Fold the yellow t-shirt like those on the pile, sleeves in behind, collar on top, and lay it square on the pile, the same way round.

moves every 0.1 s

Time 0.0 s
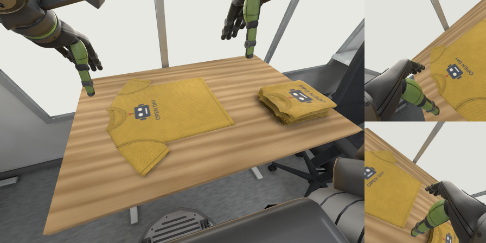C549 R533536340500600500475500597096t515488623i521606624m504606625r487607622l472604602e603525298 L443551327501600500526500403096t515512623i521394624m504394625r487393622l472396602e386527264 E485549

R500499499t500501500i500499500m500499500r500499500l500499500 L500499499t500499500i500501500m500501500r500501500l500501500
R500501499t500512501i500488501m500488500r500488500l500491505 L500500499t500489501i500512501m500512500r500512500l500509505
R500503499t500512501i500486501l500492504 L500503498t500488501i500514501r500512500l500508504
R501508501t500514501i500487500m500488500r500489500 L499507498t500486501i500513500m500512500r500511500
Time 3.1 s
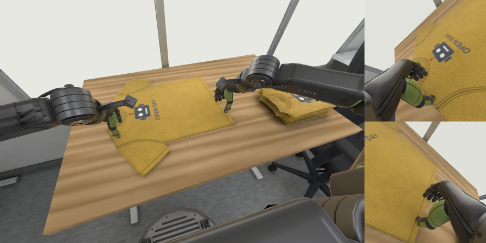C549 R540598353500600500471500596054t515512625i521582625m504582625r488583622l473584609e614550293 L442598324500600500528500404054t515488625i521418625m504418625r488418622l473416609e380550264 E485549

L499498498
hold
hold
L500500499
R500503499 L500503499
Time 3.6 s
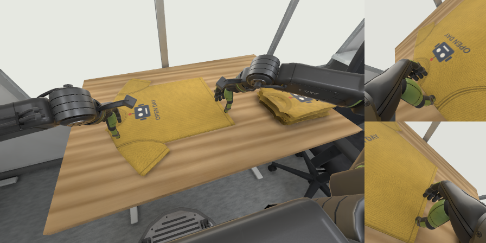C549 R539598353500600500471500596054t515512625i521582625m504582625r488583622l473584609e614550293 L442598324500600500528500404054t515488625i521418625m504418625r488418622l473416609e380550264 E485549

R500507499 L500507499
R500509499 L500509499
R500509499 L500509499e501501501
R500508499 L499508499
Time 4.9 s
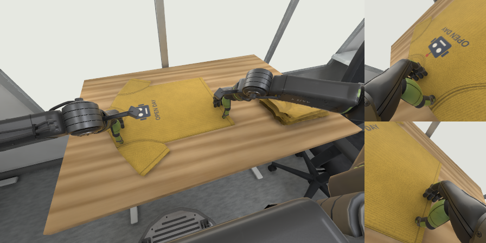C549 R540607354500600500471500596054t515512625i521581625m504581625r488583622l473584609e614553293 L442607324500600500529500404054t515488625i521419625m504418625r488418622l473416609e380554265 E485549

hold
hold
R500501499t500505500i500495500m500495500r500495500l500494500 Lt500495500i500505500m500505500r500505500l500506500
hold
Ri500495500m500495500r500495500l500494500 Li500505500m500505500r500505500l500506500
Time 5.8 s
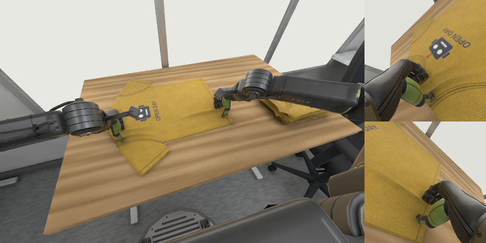C549 R540607354500600500471500596040t515518625i521573625m504573625r488573622l473572609e614553294 L442607325500600501528500404040t515482625i521427625m504427625r488427622l473428609e380554265 E485549

Rt500506500i500495500m500495500r500495500l500495500 Lt500495500i500505500m500505500r500505500l500505500
Rt500506500i500494500m500495500r500495500l500495500 Lt500494500i500505500m500505500r500505500l500505500
Rt500507500i500494500m500495500r500494500l500495500 Lt500494500i500505500m500505500r500505500l500505500
Rt500507500i500494500m500495500r500494500l500495500 Lt500494500i500505500m500505500r500505500l500505500
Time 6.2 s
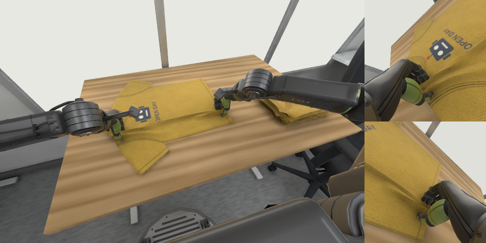C549 R540607354500600500471500596030t515522625i521568626m504567625r488567622l472566609e614553294 L442607325500600500528500404031t515478625i521432625m504432625r488433622l472434609e380554265 E485549

Rt500507499i500494500m500495500r500494500l500495500 Lt500493499i500505500m500505500r500505500l500505500
Rt500507499i500494500m500495500r500494500l500495500 Lt500493499i500506500m500505500r500505500l500504500
Rt500506500i500494500m500495500r500494500l500495500 Lt500494500i500506500m500505500r500505500l500505500
Rt500505500i500493500m500495500r500494500l500495500 Lt500495500i500506500m500505500r500506500l500505500
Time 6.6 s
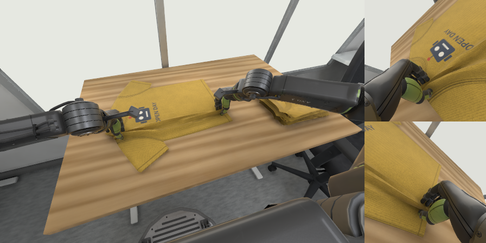C549 R540607354500600500471500596014t515531624i521560626m504560625r488558622l472559609e614553293 L442607325500600501528501404017t515471624i521439626m504439625r488440622l472441609e380554265 E485549

Rt500505500i500493499m500495500r500494500l500495500 Lt500495500i500506500m500505500r500506500l500505500
Rt500506500i500493499m500495500r500494500l500495500 Lt500494500i500506500m500505500r500506500l500505500
Rt500506500i500493499m500495500r500494500l500495500 Lt499494500i500507500m500505500r500506500l500505500
Rt500507500m500495500r500494499l501495500 Lt499494500i500507499m500506500r500506500l500505500
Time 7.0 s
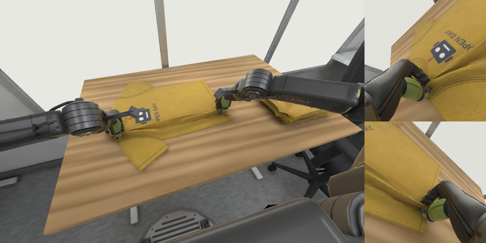C549 R540607354500600500471500596003t515535625i521553626m504554625r487551622l472552609e614553294 L442607325500600501528501404006t516466625i521445627m504444626r488448622l472447609e380554265 E485549

Rt500508499i500494499m500495500 Lt499493500i500509498m500506500r500505499
Rt500503499m500494500 Lt500492499m500506499
Rt501513496i499493498m500497498 Lt500494499i500504499m500503499
Rt502528489i498486494m501494496 Lt501480493i499512496m500506497r500501500
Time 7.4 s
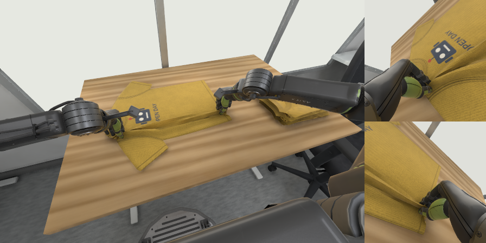C549 R540607354500600500471500596000t515536626i522551626m504550626r487547621l473549609e614553294 L442606325500600501528501404002t515465626i522447626m504448627r487452621l472451609e380554265 E485549

Rt504540481i497480490m501491494 Lt503467485i498519492m501510495
Rt505542478i498478489 Lt505458478i497524489m501512493
hold
Rt504540479
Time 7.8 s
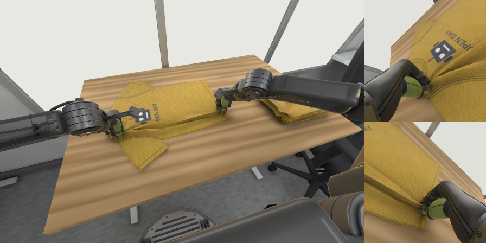C549 R540607354499600500471500596000t515539625i521552626m504550625r487547621l473549609e614553294 L442607325500600501528500404000t515463626i521448626m502449626r487453622l472451609e380554265 E485549

Ri498477489
Lm503512494
hold
hold
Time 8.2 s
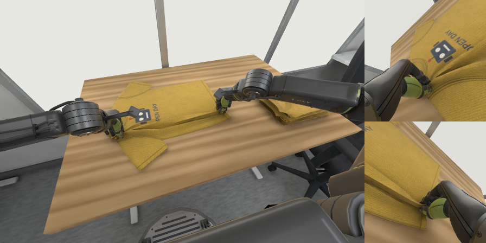C549 R540607354499600500471500596000t515539625i521552626m504550625r487547621l473549609e614553294 L442607325500600500528500404000t516463626i521448626m507448626r487453622l472451609e380554265 E485549

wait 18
R500499500 L499501499
R500496500501500500500 L499498500500500501500
R500491500502500500500m501490494 L499492500501500501500
R501485500502500500500 L499486499502500501500
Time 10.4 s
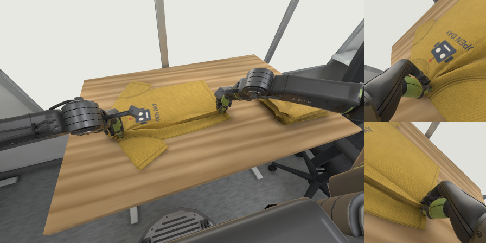C549 R540605354499600501471499596000t515539625i521553626m505550625r487547621l473549609e615553293 L442605324499600501528501404000t516463626i521448626m507448626r487453622l472451609e380553265 E485549

R501479500503500500500 L498480499503499501500
R500475500504500500500 L498477500503499501500
R500474500504500501500 L499475500504500501500
R500473501505500502500 L499473500505500501500e499486497
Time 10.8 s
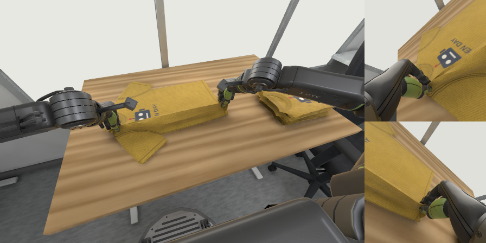C549 R540596354499600506471494596000t516539625i521553626m506551625r487547621l473549609e616551291 L442596325498600506529506404000t516463626i521448626m507448626r487453622l472451609e380549264 E485549

R499473501505500502500e502492496 L499473500505500502500e500484498
R499473500505500501500 L498474501505500502500
R499474501506500501500 L498474501505500502500
R500476501506500501500 L499476501505500501500
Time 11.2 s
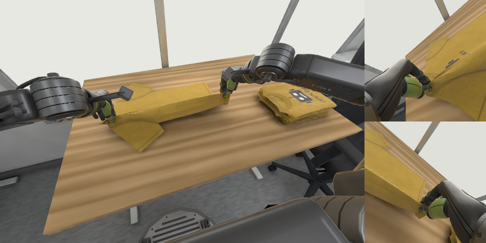C549 R540586355497599513472487595000t516540625i521553626m506551625r487547621l473549609e616548290 L441586326496599512529513405000t516463626i521448626m507448626r487453622l472451609e380543263 E485549

R500478501504500501500 L499479501505500501500
R499482501503500501500 L499483501504500501500
R499488500503500501500 L499488500
R499493500 L499492500502500501500
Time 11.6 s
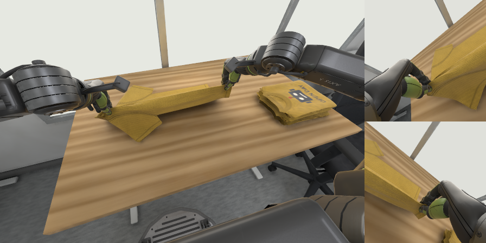C549 R540577356495598520472480594000t516540625i521553626m506551625r487547621l473549609e617547289 L441578327494598518528519406000t516463626i521447626m507448626r487453622l472451609e380541263 E485549

R499496499
hold
hold
R500499499
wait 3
R500499499
hold
R500499499
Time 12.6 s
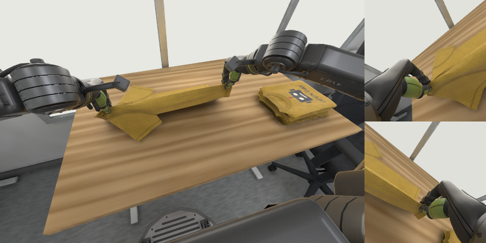C549 R540577356495598520472479594000t516540625i521553626m506551625r487547621l473549609e617547289 L441577327493598520528521406000t516463626i521447626m507448626r487453622l472451609e380541263 E485549

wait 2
R500496499501500500500 L500496499
R500493499 L500493499501500500500
R500487498502500501500 L500487498502500500500
R500482498504500501500 L499482497504500501500
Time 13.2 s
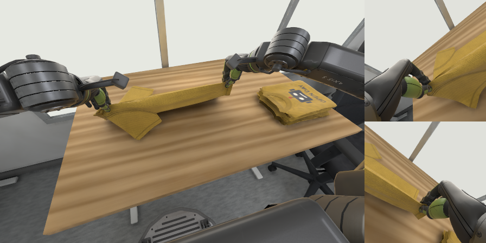C549 R540574356494597521472478593000t516540625i521553626m506551625r487547621l473549609e617547289 L441574327493598521528522407000t516463626i521447626m507448626r487453622l472451609e380540262 E485549

R500476497505500501500 L499476497505500501500
R500471497506500502500 L500472497506500501500e500486495
R500469497506500502500 L500470497506500502500
R501469496506499502500 L500469496506500502500
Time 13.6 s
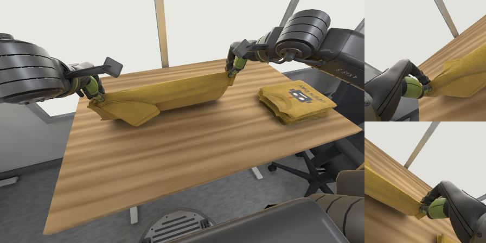C549 R540563356492595530473469591000t516540625i521553626m506551625r487547621l473549609e618545288 L441563326491595529527530409000t516463625i521447626m507448626r487453622l472451609e381534261 E485549

R501469495506499502500 L500469496506500502500
R501469495506500502500 L500469495506501502500
R500469495506500502500 L500469495506501501500
R500469495506500502500 L500469495506500501500
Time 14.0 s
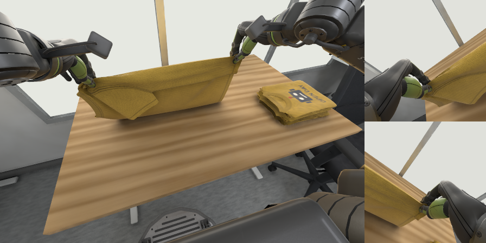C549 R540550354489592538473460588000t516540625i521553626m506551625r487547621l473549609e618543287 L441549325489592538526539412000t516463625i521447626m507448627r487453622l472451609e381529259 E485549

R500469495505500501500e500491498 L500470495505500501500e503486495
R501469494504500501500 L501470494504500501500e504484494
R501469493503500501500 L501470493503500501500
R502470492502500501500 L501470492502500501500
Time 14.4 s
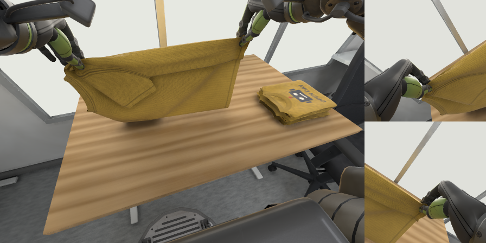C549 R541536352487589544474454585000t516540625i521553626m506551625r487547621l473549609e617540287 L442536323488589543525545414000t516463625i521447626m507448627r487453622l472451609e383523257 E485549

R502470491502500501500 L501470491502500501500
R501470490502500500500 L501470491503500500500
R502471490502500500500 L501471490502500500500
R502472490502500500500 L501472490502500501500
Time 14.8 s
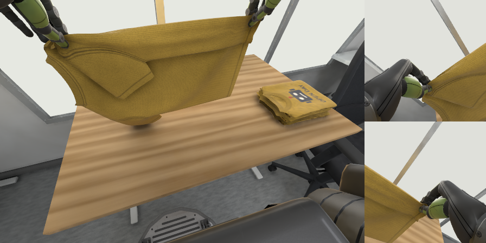C549 R542524349486588546475452584000t516540625i521553626m506551625r487547621l473549609e616536288 L443523319487588546525547416000t516463625i521447626m507448627r487453622l472451609e385518255 E485549

R502476491502500500500 L502476491
R501481492 L501481492501499500500e504489495
R501487494501500501500 L500487494501499500500e502491495
R500492496 L500492496501500500500
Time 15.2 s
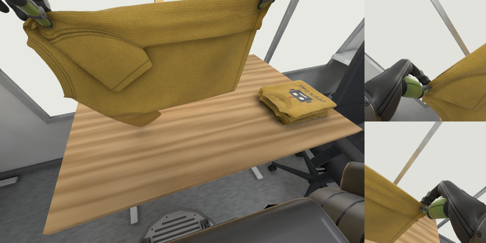C549 R542516345485587548475450583000t516540625i521553626m506551625r487547621l473549609e615533288 L443515316486587547525549417000t516463625i521447626m507448627r487453622l472451609e386513254 E485549

R500496498
hold
hold
hold
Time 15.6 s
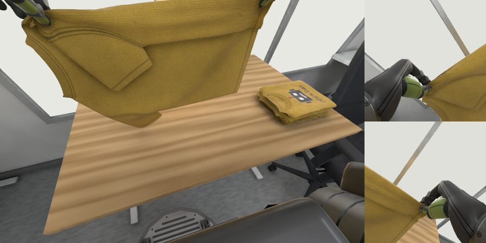C549 R543515345485587548475450583000t516540625i521553626m506551625r487547621l473549609e615532288 L444515316486587548525550417000t516463625i521447626m507448627r487453622l472451609e387513253 E485549

hold
hold
L498500500
hold
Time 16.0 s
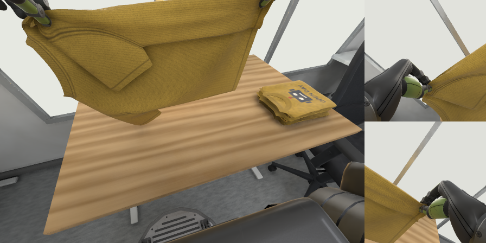C549 R543515345485586548475450583000t516540625i521553626m506551625r487547621l473549609e615533288 L444515316486587548525550417000t516463625i521447626m507448627r487453622l472451609e386513253 E485549

L499499499
hold
hold
hold
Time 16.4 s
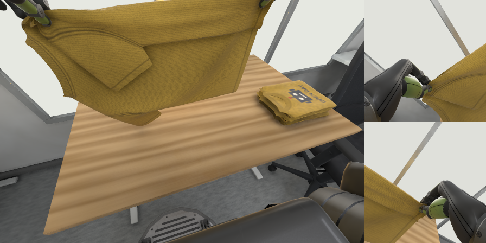C549 R543515345485586548475450583000t516540625i521553626m506551625r487547621l473549609e615533288 L443515316486587548525550417000t516463625i521447626m507448627r487453622l472451609e386513253 E485549

hold
hold
hold
hold
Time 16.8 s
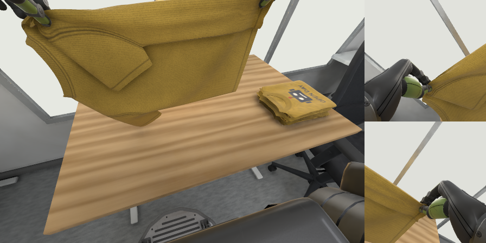C549 R543515345485587548475450583000t516540625i521553626m506551625r487547621l473549609e615532288 L443515316486587548525550417000t516463625i521447626m507448627r487453622l472451609e386513253 E485549

hold
hold
hold
R499500502 L498501501
R498502504 L498503504
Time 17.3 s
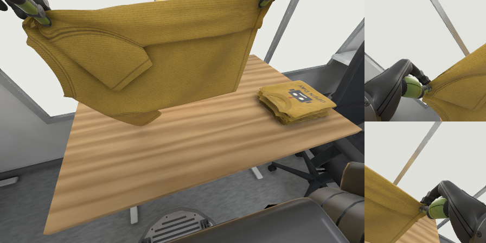C549 R542515346485586548475450583000t516540625i521553626m506551625r487547621l473549609e615533288 L443515316486587548525550417000t516463625i521447626m507448627r487453622l472451609e386513254 E485549

R497506508 L497507508
R495510513 L496511511
R494514518 L495514516500500501500
R494516521 L494517520
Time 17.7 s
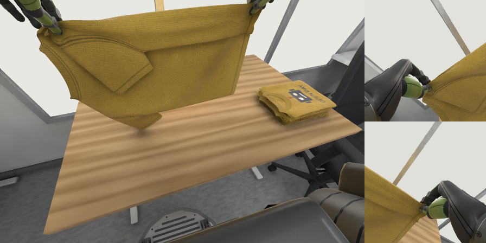C549 R541520352485587548475450583000t516540625i521553626m506551625r487547621l473549609e614534289 L442520323486587547524550417000t516463625i521447626m507448627r487453622l472451609e386516256 E485549

R494517522500501499500 L494517522
R493517523 L493517522
R492517524e496502506 L493517523
R493516524 L492516523
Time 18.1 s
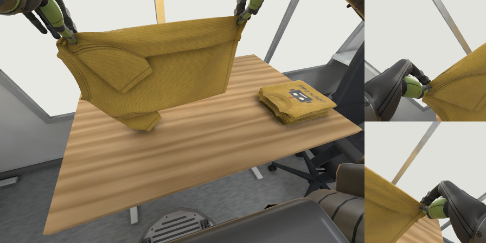C549 R538528363486587548475451583000t516540625i521553626m506551625r487547621l473549609e612535292 L439528333485587547525549417000t516463625i521447626m507448627r487453622l472451609e385522259 E485549

R494514523 L493515523e499509506
R493515523 L493515524e500508506
R493515524 L493515524
R494516524 L493516523
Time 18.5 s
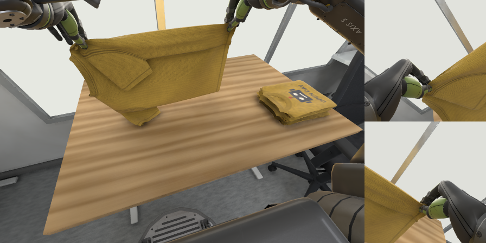C549 R535535374486587548475451583000t516540625i521553626m506551625r487547621l473549609e610537296 L436535344486587547525549417000t516463625i521447626m507448627r487453622l472451609e385526262 E485549

R494516523 L493516522
R494516522 L493517522
R494516521 L493517522
R494518521 L493518521
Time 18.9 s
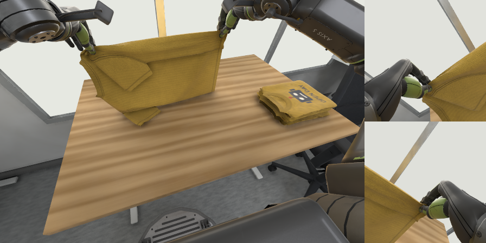C549 R532543384486587547475451583000t516540625i521553626m506551625r487547621l473549609e606539300 L433543354485587547525549417000t516463625i521447626m507448627r487453622l472451609e385531266 E485549

R494519521 L494519521e502510507
R494518521 L494519521e503508507
R494518521 L493519521
R494518521 L493518521
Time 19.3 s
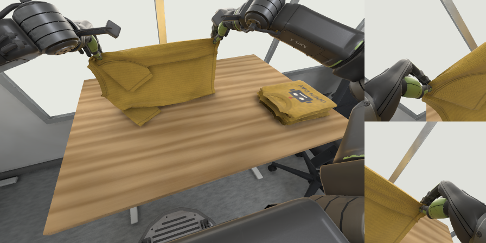C549 R530551393486587547475451583000t516540625i521553626m506551625r487547621l473549609e602541305 L431551363486587547525550417000t516463625i521447626m507448627r487453622l472451609e387536269 E485549

R494518522 L493519521
R493518522 L494518521
R494518521 L493517521
R494517521 L493518521
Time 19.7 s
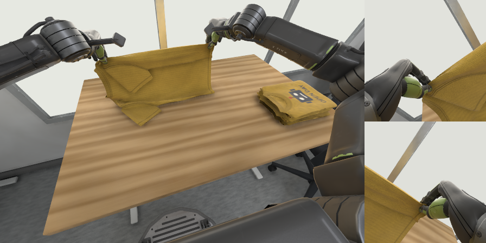C549 R528560403486587547475451583000t516540625i521553626m506551625r487547621l473549609e597544309 L428560373486587547525549417000t516463625i521447626m507448627r487453622l472451609e389541273 E485549

R494517521 L494518521
R495516520501500500500 L494516520e509507510
R496514517 L495514517e508505508
R496510514 L495510513
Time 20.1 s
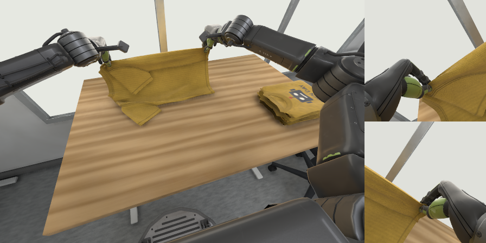C549 R525568413486587548475450583000t516540625i521553626m506551625r487547621l473549609e591547313 L426568383486587547525549417000t516463625i521447626m507448627r487453622l472451609e393544276 E485549

R497506509 L496507508
R498502504e494497503 L497503505
R499500501e497496501
Re498499501
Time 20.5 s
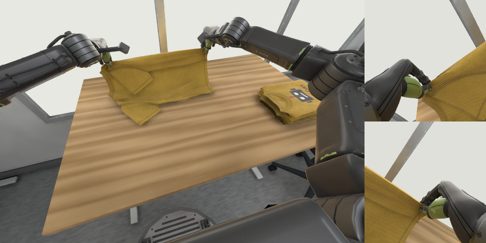C549 R524569415486587548476450583000t516540625i521553626m506551625r487547621l473549609e589546315 L425569385486587547525550417000t516463625i521447626m507448627r487453622l472451609e394545278 E485549

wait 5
L500498498
hold
hold
hold
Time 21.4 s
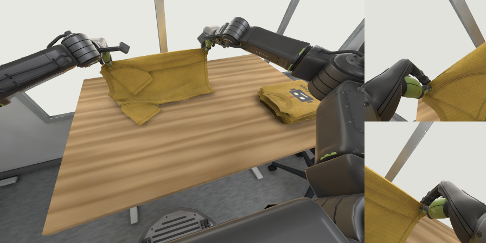C549 R524569415486587548475450583000t516540625i521553626m506551625r487547621l473549609e589546315 L425569385486587548525550417000t516463625i521447626m507448627r487453622l472451609e394545278 E485549

R499499501 L499499501
R498499504 L498499504
R497499508 L497499508
R497498512 L496499513
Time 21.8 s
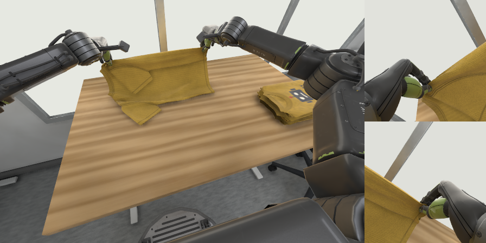C549 R524569418486587548475450583000t516540625i521553626m506551625r487547621l473549609e586546316 L425569388486587548525550417000t516463625i521447626m507448627r487453622l472451609e395545279 E485549

R495498517 L494499518
R494498521 L494499521
R493499522 L493499522e517500512
R493498521 L493499522e519498512
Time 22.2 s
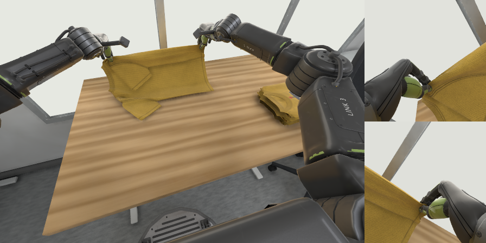C549 R521570428486587548475450583000t516540625i521553626m506551625r487547621l473549609e577547320 L422569398486587547525549417000t516463625i521447626m507448627r487453622l472451609e401546283 E485549

R494498518 L494498519
R496498514 L496498515
R497497509 L497498509
R498498505 L498499504501500500500
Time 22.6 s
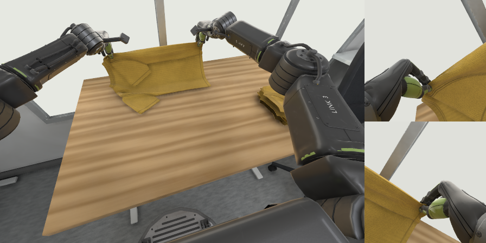C549 R519569434486587548475450583000t516540625i521553626m506551625r487547621l473549609e567547322 L420569404486587547525550417000t516463625i521447626m507448627r487453622l472451609e408546287 E485549

L498498501
hold
L500499499
hold
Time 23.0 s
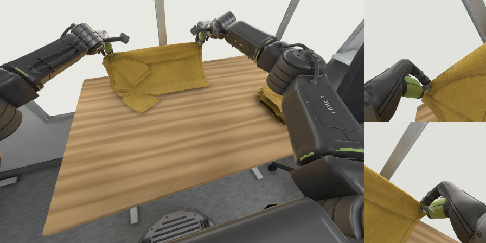C549 R519569434486587548475450583000t516540625i521553626m506551625r487547621l473549609e566547323 L420569405486587548525550417000t516463625i521447626m507448627r487453622l472451609e409546288 E485549

hold
hold
R500498498
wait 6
R500497496 L500497497
R500494494 L500495495
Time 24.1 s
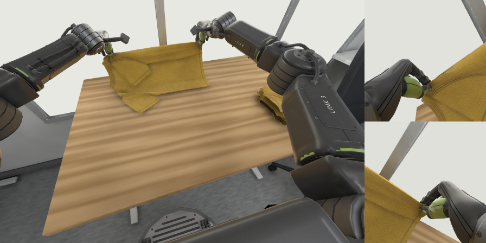C549 R519569434486587548475450583000t516540625i521553626m506551625r487547621l473549609e567547323 L420569404486587548525550417000t516463625i521447626m507448627r487453622l472451609e409546288 E485549

R502491491 L501491491
R503488488 L503489488
R503487483 L503488485
R504489480500499500500 L504489482
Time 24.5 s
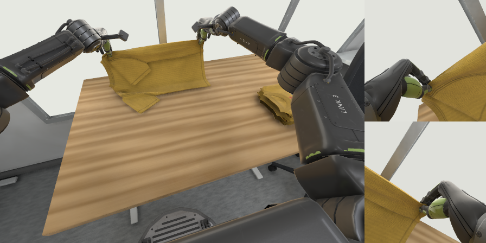C549 R520565429486587548475450583000t516540625i521553626m506551625r487547621l473549609e573544321 L422565400486586548525550417000t516463625i521447626m507448627r487453622l472451609e405544285 E485549

R505493479 L504493479
R505496477 L505497478
R505499476 L505500477
R506501476 L505501477e487497490
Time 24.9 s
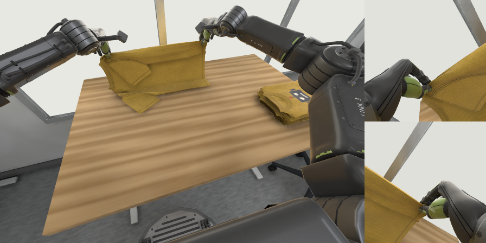C549 R523563420486586548475450583000t516540625i521553626m506551625r487547621l473549609e583544317 L424564391485586548525550417000t516463625i521447626m507448627r487453622l472451609e398544281 E485549

R506503478 L505503478
R505505479 L505504480
R504509481 L504509481
R503512482 L503512482
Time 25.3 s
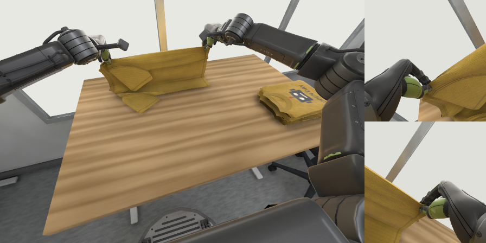C549 R525566411486586548475450583000t516540625i521553626m506551625r487547621l473549609e592545313 L426567383486586548525550417000t516463625i521447626m507448627r487453622l472451609e393544277 E485549

R503515482 L503515483
R504516483 L504517484
R504517483 L504518484
R504519483 L504519483e493508494
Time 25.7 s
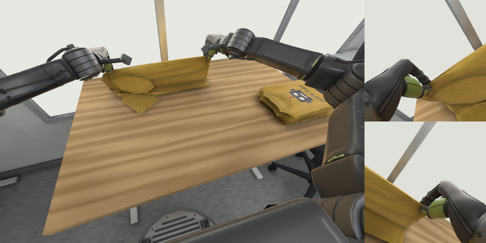C549 R527574404486586548475450583000t516540625i521553626m506551625r487547621l473549609e597549310 L428574376485586548525550417000t516463625i521447626m507448627r487453622l472451609e389548274 E485549

R504518483 L503518483e493505493
R504516483 L503517483
R504516483 L503516483
R504514483 L504514483
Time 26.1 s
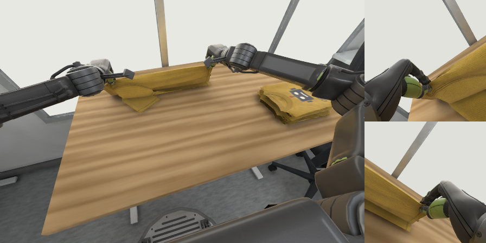C549 R529581397486586548475450583000t516540625i521553626m506551625r487547621l473549609e602552306 L429581369485586548525550417000t516463625i521447626m507448627r487453622l472451609e386550271 E485549

R504514482 L504515483
R504514482 L504514483
R504514482 L503515483
R504514482 L504514483
